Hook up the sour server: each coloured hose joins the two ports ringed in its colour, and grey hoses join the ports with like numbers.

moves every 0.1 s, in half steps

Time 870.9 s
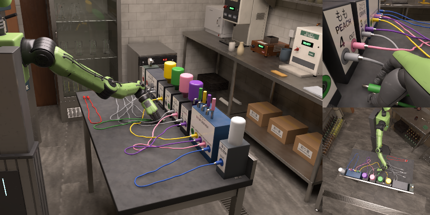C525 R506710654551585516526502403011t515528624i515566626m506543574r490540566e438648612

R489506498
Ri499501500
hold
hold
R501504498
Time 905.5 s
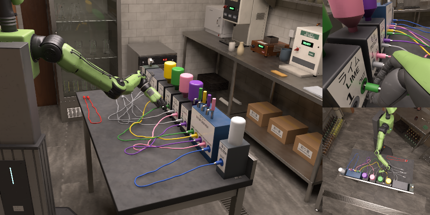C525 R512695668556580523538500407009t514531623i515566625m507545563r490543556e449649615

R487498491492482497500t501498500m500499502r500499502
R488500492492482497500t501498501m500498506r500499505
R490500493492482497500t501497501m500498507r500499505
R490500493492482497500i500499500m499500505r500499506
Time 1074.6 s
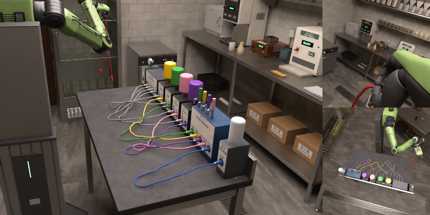C525 R414590747503591542577471557000t518538607i519553608m506545564r490542557e424609672

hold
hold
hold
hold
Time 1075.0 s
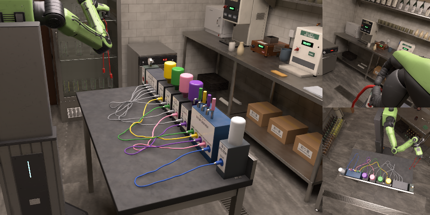C525 R414590747503591542577471557000t518538607i519553608m506545564r490542557e424609672

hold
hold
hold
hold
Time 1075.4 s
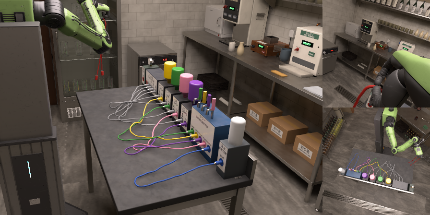C525 R414590747503591542577471557000t518538607i519553608m506545564r490542557e424609672

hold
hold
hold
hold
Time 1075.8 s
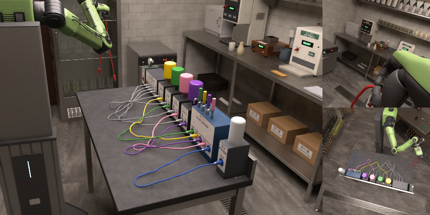C525 R414590747503591542577471557000t518538607i519553608m506545564r490542557e424609672

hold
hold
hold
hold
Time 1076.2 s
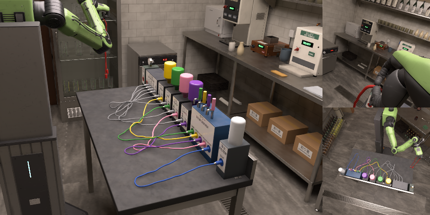C525 R414590747503591542577471557000t518538607i519553608m506545564r490542557e424609672

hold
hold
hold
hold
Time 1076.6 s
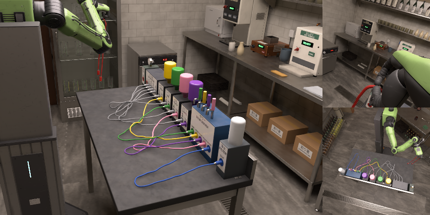C525 R414590747503591542577471557000t518538607i519553608m506545564r490542557e424609672

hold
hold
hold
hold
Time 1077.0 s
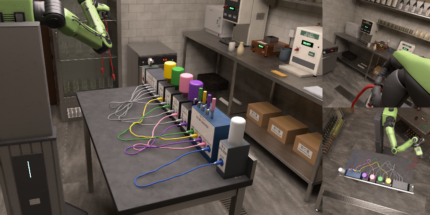C525 R414590747503591542577471557000t518538607i519553608m506545564r490542557e424609672

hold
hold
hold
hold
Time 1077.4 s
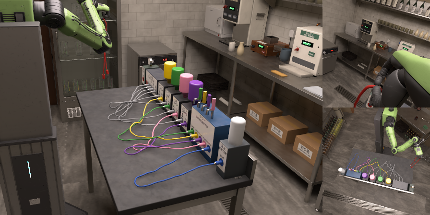C525 R414590747503591542577471557000t518538607i519553608m506545564r490542557e424609672

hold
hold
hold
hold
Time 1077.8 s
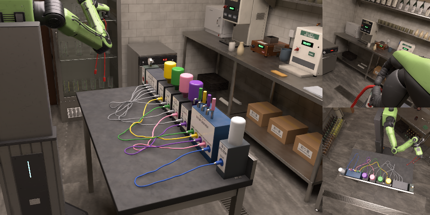C525 R414590747503591542577471557000t518538607i519553608m506545564r490542557e424609672

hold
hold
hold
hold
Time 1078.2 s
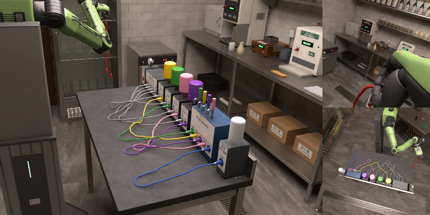C525 R414590747503591542577471557000t518538607i519553608m506545564r490542557e424609672

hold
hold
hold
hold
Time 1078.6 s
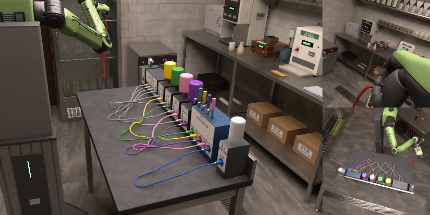C525 R414590747503591542577471556000t518538607i519553608m506545564r490542557e424609672

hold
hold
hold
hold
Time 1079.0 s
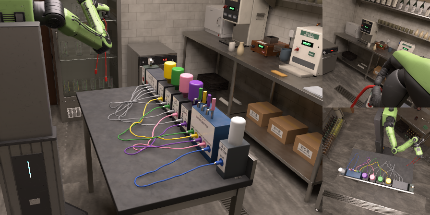C525 R414590747503591542577471557000t518538607i519553608m506545564r490542557e424609672

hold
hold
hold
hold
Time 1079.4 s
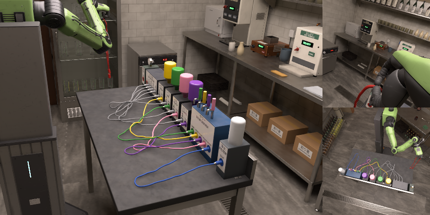C525 R414590747503591542577471557000t518538607i519553608m506545564r490542557e424609672

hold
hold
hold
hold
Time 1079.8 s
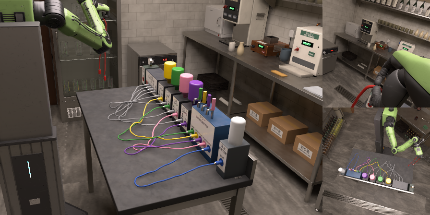C525 R414590747503591542577471557000t518538607i519553608m506545564r490542557e424609672

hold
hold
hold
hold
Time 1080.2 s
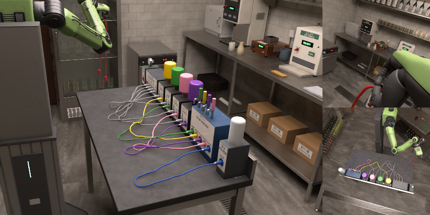C525 R414590747503591542577471557000t518538607i519553608m506545564r490542557e424609672

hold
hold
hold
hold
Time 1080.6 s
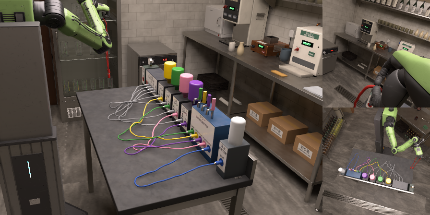C525 R414590747503591542577471557000t518538607i519553608m506545564r490542557e424609672

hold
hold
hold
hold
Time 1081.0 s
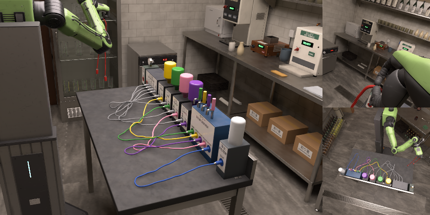C525 R414590747503591542577471557000t518538607i519553608m506545564r490542557e424609672

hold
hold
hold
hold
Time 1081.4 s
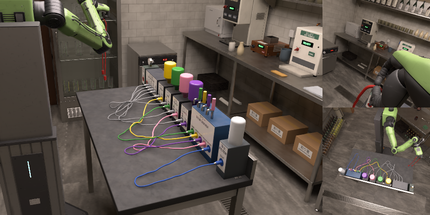C525 R414590747503591542577471557000t518538607i519553608m506545564r490542557e424609672

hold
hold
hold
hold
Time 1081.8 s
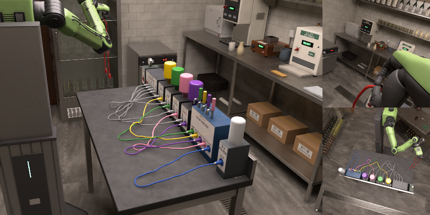C525 R414590747503591542577471557000t518538607i519553608m506545564r490542557e424609672

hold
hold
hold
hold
